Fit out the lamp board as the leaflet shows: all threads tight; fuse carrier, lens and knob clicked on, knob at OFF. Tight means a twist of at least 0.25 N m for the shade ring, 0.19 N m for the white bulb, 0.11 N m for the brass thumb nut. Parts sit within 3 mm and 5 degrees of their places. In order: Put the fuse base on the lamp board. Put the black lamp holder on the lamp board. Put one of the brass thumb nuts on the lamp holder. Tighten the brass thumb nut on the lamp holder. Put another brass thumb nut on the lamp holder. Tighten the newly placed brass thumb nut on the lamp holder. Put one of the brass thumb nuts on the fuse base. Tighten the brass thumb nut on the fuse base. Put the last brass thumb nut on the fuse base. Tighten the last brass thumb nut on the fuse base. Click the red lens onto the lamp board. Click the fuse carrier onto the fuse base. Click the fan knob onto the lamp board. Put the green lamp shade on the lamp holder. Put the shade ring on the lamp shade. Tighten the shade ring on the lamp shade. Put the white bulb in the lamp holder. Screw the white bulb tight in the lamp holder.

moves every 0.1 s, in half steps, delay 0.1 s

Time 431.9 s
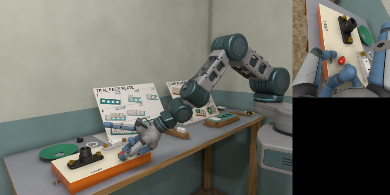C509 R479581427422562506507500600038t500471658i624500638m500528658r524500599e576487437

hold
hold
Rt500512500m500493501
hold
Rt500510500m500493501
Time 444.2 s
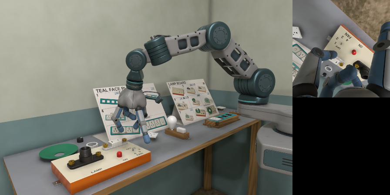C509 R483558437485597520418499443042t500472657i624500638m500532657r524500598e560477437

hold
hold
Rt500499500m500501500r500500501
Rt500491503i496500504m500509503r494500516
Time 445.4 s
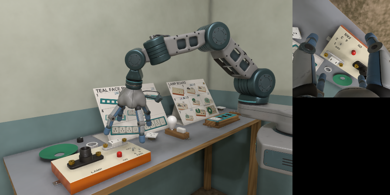C509 R483558437485597519418499443161t500407658i594500657m500592658r413500660e560477437

R521502524497504508500t500512500i487500500m500488500r509500499e537492528
R541502548492506519500m500488500r511500500e576482556
R568502575490512537500t500511500i489500500m500489500r511500500e626458571
R585500588489516551500t500511500i489500500m500489500r510500500e658446570
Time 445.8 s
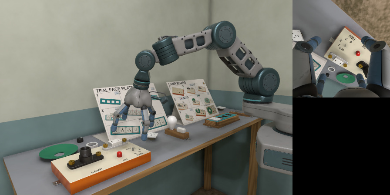C509 R488559444476596517416489446144t500418658i582500658m500581658r419500658e568476443

R596498589491520553500t500511500i488500500m500489500r510500500
R596494591493522547500t500510500i489500500m500489500r510500500
R590494591497526528500t500510500i489500500m500489500r510500500
R586492594497528508500t500511500i489500500m500489500r510500500
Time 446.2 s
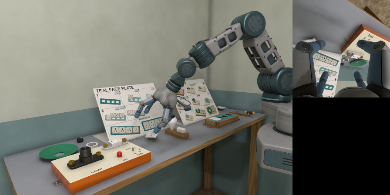C509 R505558460448583518419459459121t500430658i570500658m500570658r430500658e599465454

R582494594495530494500t500511500i489500500m500489500r511500500
R582498596490532485500t500511500i489500500m500489500r511500500
R576504593483530470500t500511500i488500500m500489500r511500500
R568508592473526455500t500512500i488500500m500488500r512500500
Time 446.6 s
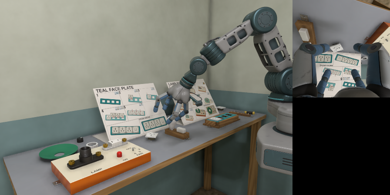C509 R526557483456586526411459482091t500446658i556500658m500556658r444500658e613461459

R559512588466522447500t500513500i488500500m500488500r512500500e468520560
R557514585465518449500t500513499i488500499m500487499r513500499e454532565
R550514571470514461500t500512499i487500499m500487499r513500499
R538512554477510472500t500506500i489500500m500493500r512500500
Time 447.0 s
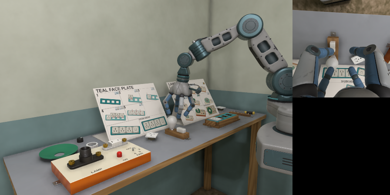C509 R540560500491599508401490503061t500462658i542500657m500541658r458500658e608464471

R521508530488506485500t500504500i495500500m500495500r505500500
R507504511t500501500i499500500m500499500
R500500502500500500500t500506499i494500498m500492498r507500498
Rt500501500i498500500m500497500r502500500
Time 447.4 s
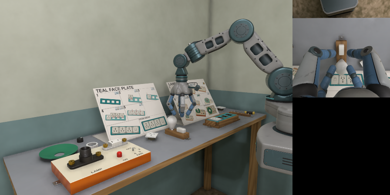C509 R544561505500600500400500507049t500467657i535500657m500535657r465500658e604467478

R500500500t500504499i493500498m500493498r507500498
R500504498t500498501i501500501m500501501r499500501
R500526498
R502550498
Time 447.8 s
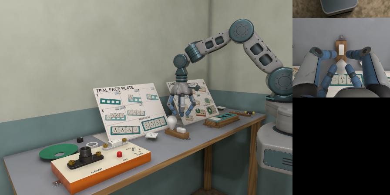C509 R544562505500600500400500507042t500469657i530500657m500530657r470500657e604467478

R502562498t500499500
R502562498r499500500
R502554498
R500544500
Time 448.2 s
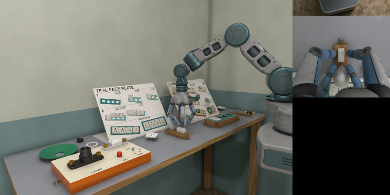C509 R544575505500600500400500507046t500468658i532500657m500532658r468500658e600471479

R500536500500500500500
R500528500
R500516500
hold
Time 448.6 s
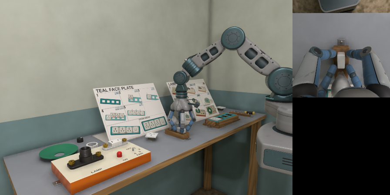C509 R544582505500600500400500507046t500468658i532500657m500532658r468500658e597474481

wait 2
Rt500506500i495500500m500495500r505500500
hold
Rt500506500i495500500m500495500r505500500
Rt500502499i499500499m500498499r502500499
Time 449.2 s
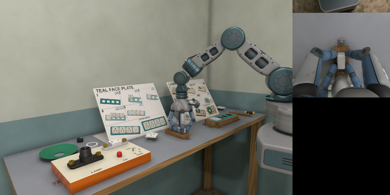C509 R544582505500600500400500507038t500472658i529500657m500529658r471500658e597474481

Rt500508496i488500495m500488495r512500495
Rt500515493i478500489m500478489r522500489
Rt500517492i474500487m500474487r526500487
Rt500518491i473500485m500473485r527500485
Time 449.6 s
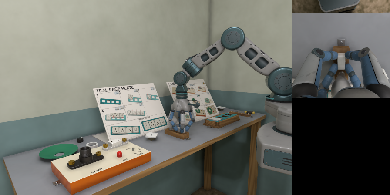C509 R544582505500600500400500507031t500476656i526500656m500525656r475500656e597474481

Rm500473485
Rr526500486
Ri473500486m500473485
R500496500i472500485m500472484r527500485
R500492500
R500482500
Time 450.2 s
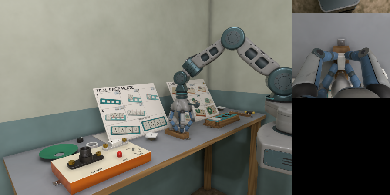C509 R544582505500600500400500507030t500476656i525500656m500525656r476500656e597474481

R500468500
R499458490502498502500
R493454473507494507500e531476471
R489462455514486519500e544474457
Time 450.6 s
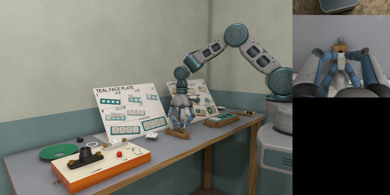C509 R544575504499600501400498506030t500476656i525500656m500525656r476500656e600471479

R488478445523478530500
R488484445530470535500
R486482445534466535500
R482476444531460527500
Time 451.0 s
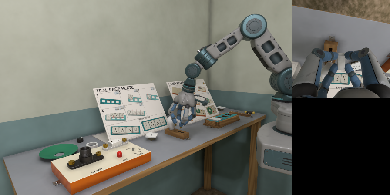C509 R541570493476595517404478486030t500476656i525500656m500525656r476500656e610465468

R478468440528454517500
R471462435525450509500
R468460427524448503500
R469464429523454504500
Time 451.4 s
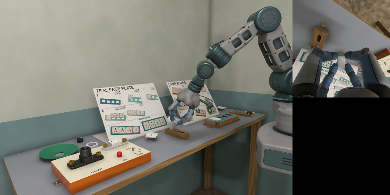C509 R536563482458588524416473454030t500476656i525500656m500525656r476500656e617460460

R474472440519466506500
R482482462513480505500
R492492483506492503500
hold
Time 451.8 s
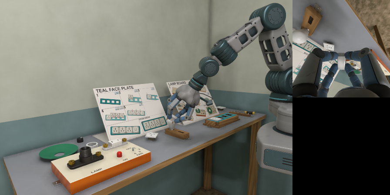C509 R529557469449583524432479429030t500476656i525500656m500525656r476500656e618458456

R500500500
hold
B504500504
B514500517
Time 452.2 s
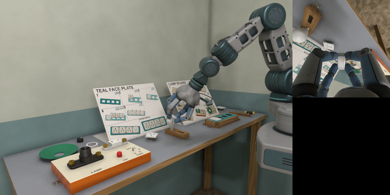C509 R529557469449582524433479429030t500476656i525500656m500525656r476500656e618458456

B529501534
R496502500 B542502550
R496502498 B550503560
B554503563
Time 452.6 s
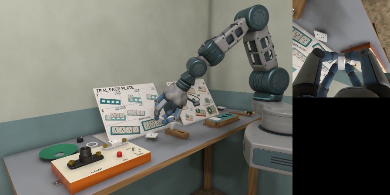C509 R511557463446582518441479422030t500476656i525500656m500525656r476500656e605458460

B553503561
B547503555
B537502543
B524501525
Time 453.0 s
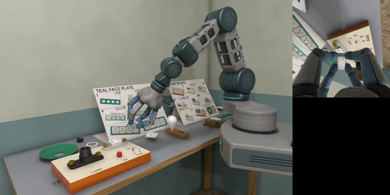C509 R485557449444583508457479412030t500476656i525500656m500525656r476500656e577458463

B512500507
R504498504 B513500490
B525500475
B538499462
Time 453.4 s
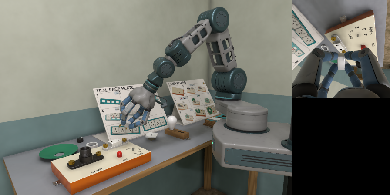C509 R480557449444582507458479412030t500476656i525500656m500525656r476500656e568458464

B543498456
R500500502 B539499461
B527499475
R502498498m501472485 B511500489
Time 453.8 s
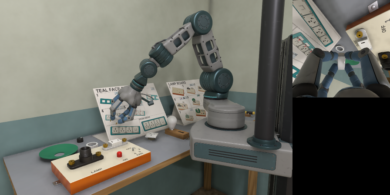C509 R465557472445582514447479418030t500476656i525500656m500525656r476500656e556458475

R504496496m501472485
R504496496m501472485
Rm501472485r526500486
Rm501472485
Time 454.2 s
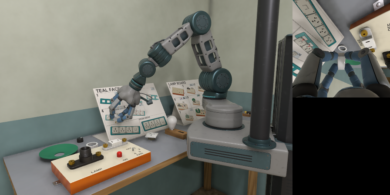C509 R465557474445582515446479418030t500476656i525500656m500525656r476500656e555458477

Rm501472485
Rm501472485
Rm501472485
Rm501472485
Rm502472485
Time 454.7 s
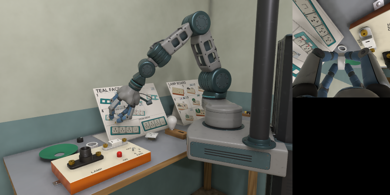C509 R465557473445582514447479418030t500476656i525500656m500525656r475500656e555458477

Rm502473484
R501500492501496494500m502473484
R500500478504488483500m502473485
R498500466505478473500m502473485
R498502460506470465500m502472485
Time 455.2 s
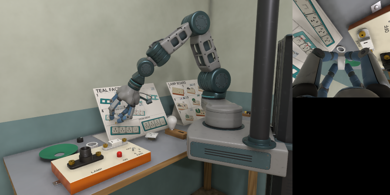C509 R465557471449585513449483416030t500476656i525500656m500525656r475500656e553458477

R500502460506464461500m502472485
R500502460504462461500m502472484
R498502460500462460500m502472484
R498502460498464458500m502472484
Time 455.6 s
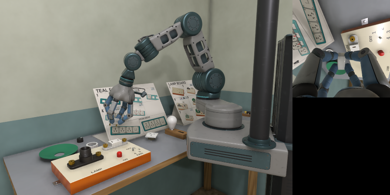C509 R466558462471595507469497405030t500476656i525500656m500525656r475500656e544460476

R498502464496470462500m502472484
R499502472495478470500t500516492m502472484
R500500482496486482500m502472484
Rm502472484
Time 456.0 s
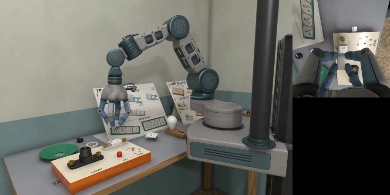C509 R466558455497600501491500400030t500476656i525500656m500525656r475500656e531463474

R500500498m502472484
Rm502472484
Rm502472484
Rm502472484
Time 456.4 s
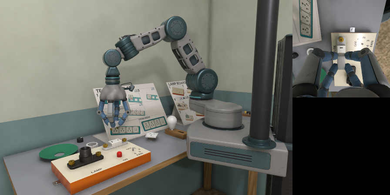C509 R466558454500600500493500400030t500476656i525500656m500525656r475500656e529464473

R500504500m502472484
R500524500m502472484
R502542502m502472484
R502548502m502472484
R502544500m502472484
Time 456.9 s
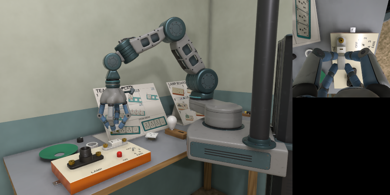C509 R466563454500600500493500400030t500476656i525500656m500525656r475500656e528465473

R502538500m502472484
R500528500m502472484
R500520500m502472484
R500516502m502472484
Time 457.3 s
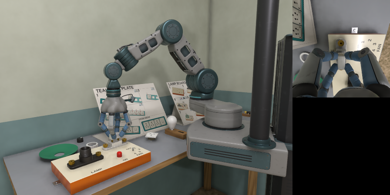C509 R466571454500600500493500400030t500476656i525500656m500525656r475500656e525467472

R500514502m502472484
Rm502472484
Rt500517492i472499484m502472484
Rm502472484
Ri472499484m502472484
R502514500i472499484m502472483
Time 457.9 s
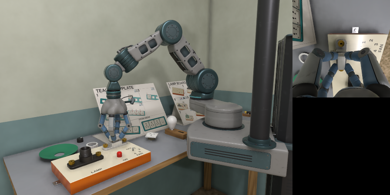C509 R466573454499600500493500400030t500476656i525500656m500524656r476500656e524468472

R502518500i472499484m502472483r527499485
R500520502i472499484m502472484r527499485
R500518502i471499484m502471484r527499485
R500516502t500519490r529500484
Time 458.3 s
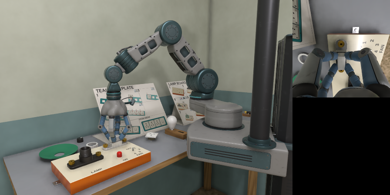C509 R466574454499600500493500400029t500476656i525500656m500524656r476500656e524468472

R500518502
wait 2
R500512500i470500483m500470483r530500483e500508498
R502504500t500520490m500470482r530500482e504506500
R502500502
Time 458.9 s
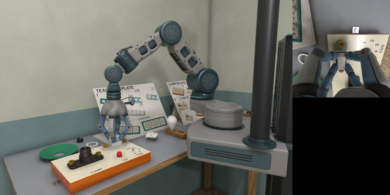C509 R466574454499600500493500400029t500476656i525500656m500524656r476500656e524468472

R500496500
R500494500
hold
hold
R500500500
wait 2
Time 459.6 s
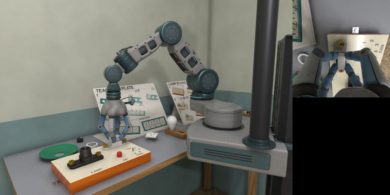C509 R466574454500600500493500400029t500476656i525500656m500524656r476500656e524469472

hold
Rt500516492i476500487m500476487r524500487
Rt500506497i490500496m500490496r510500496
Rt500499500i501500500m500501500r499500500
Rt500497500i503500500m500503500r497500500
Rt500496500i504500500m500504500r496500500
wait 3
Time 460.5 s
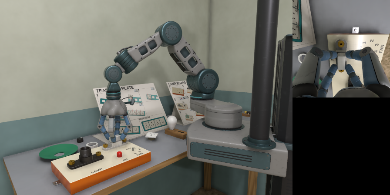C509 R466574454500600500493500400039t500472656i529500656m500529656r471500656e524469472

R500496500t500498500i501500500m500502500r498500500
R502472500t500497501i502500501m500502501r497500501
R500446500t500497501i502500501m500503501
R500454500t500498501i502500501r498500501
hold
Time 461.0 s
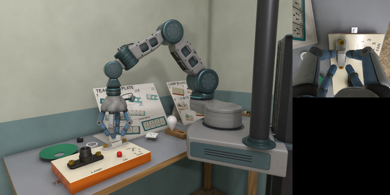C509 R466568454499600500493500400044t500468657i531500657m500531657r469500657e526466472

hold
Rr499500500
R500498502500502500500t500504500i496500500m500496500r504500500
R483490512501512506500t500505498i492500497m500492497r509500497
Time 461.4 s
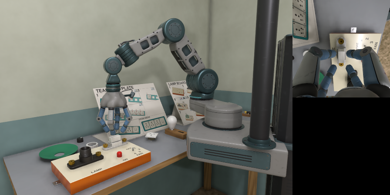C509 R466566454500600500493500400046t500468657i532500657m500532657r468500657e527466473

R464480526501522514500t500503500i497500500m500497500r503500500
R447478536502534522500t500506497i490500496m500490496r510500496
R436480541501546530500t500500502i501500502m500501502r498500502
R432488541499552532500t500504498i492500497m500492497r508500497
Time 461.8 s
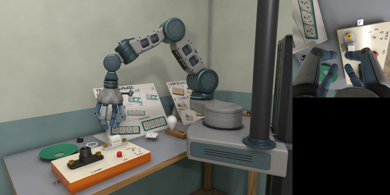C509 R457562460488599502474499404032t500474655i524500655m500524655r476500655e528465474

R434494539495554531500t500497502i505500502m500504502r495500502
R431498537493554525500m500504502
R429502537490556521500e474524505
R427504538487558513500
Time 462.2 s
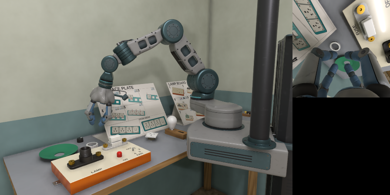C509 R442560468470595507439487422036t500472657i527500657m500527657r473500657e526466475

R430504539484558504500
R428506542483558496500
R428510546487558487500
R433518553488556483500
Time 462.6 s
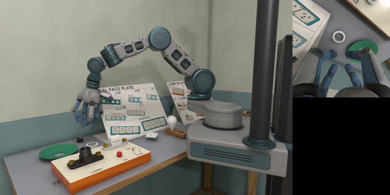C509 R427562477474596509412480457038t500471658i528500657m500528658r472500657e514473476

R438526561490554481500
R458530561492544483500
R477528553497532488500
R493518533500518496500
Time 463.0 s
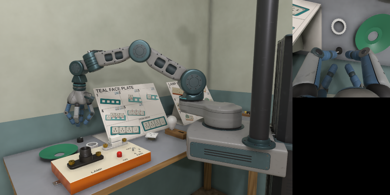C509 R417567490491599509401492492038t500471658i528500657m500528658r471500657e494485478

hold
hold
hold
R496526500
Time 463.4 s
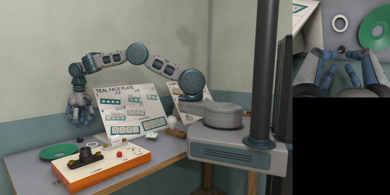C509 R416569492492599509400492497038t500471658i528500657m500528658r471500657e491488479

R494552503
R494564503
R494562505e488536505
R494554505
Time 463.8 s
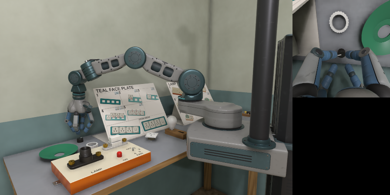C509 R415577493492599509400493497038t500471658i528500657m500528658r471500657e489492480

R496544504
R496534502
R498528502
R498516502
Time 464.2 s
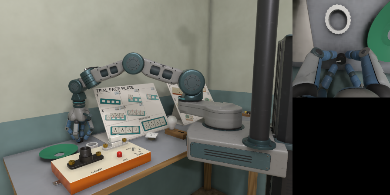C509 R414588494492599509400492497038t500471658i528500657m500528658r471500657e487498480

hold
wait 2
Rt500505500i496500501m500494500r504500501
hold
Rt500505500i495500500r505500500
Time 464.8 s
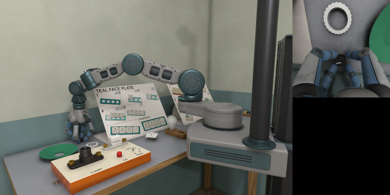C509 R414590494492599509400492497036t500472658i528500657m500527658r472500657e486499480

Rt500504498i494500497m500493497r507500497
Rt500511495i484500492m500483492r517500492
Rt500515492i478500488m500476487r523500488
Rt500514493i481500490m500478488r520500489
